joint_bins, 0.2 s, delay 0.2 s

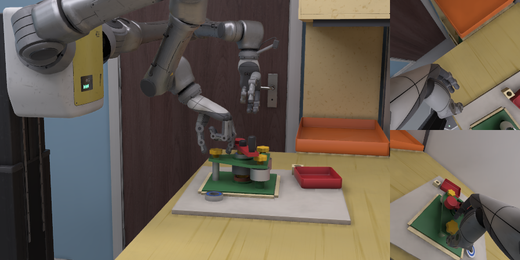R joints 110 32 -124 140 38 -73 146, 477 -12 109, 2 -1 -100, 100 1 2, 29, tips 13 19 134, 16 82 136, 7 47 81, -11 44 72. L joints 64 83 -59 125 99 -80 146, 544 290 189, 0 -71 -70, 0 -70 71, 34, tips 15 -26 134, 26 -76 136, 7 -75 135, -11 -43 72. Torso joints 745. Base. Camera 675 -1395 411, -18 97 -18, 98 18 0

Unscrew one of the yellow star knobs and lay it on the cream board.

127 129 128 128 128 128 129 49 128 129 128 128 127 128 128 128 128 128 128 128 128 128 128 128 128 128 128 84 128 128 128 128 128 128 128 128 128 128 128 128 128 128 128 128
